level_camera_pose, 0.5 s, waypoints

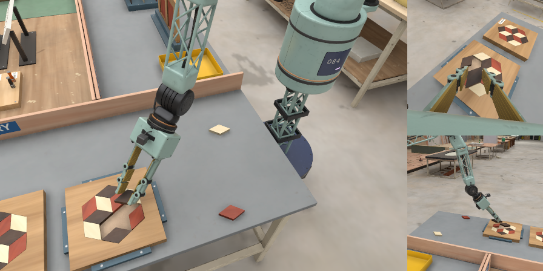R -200 811 445, -43 74 -52, -77 1 64, 46. Base. Camera 928, 4 76 65, 100 -5 0
R450703361457574448423501564046 B500500500

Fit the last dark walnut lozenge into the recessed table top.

R447703360456573448423500564036
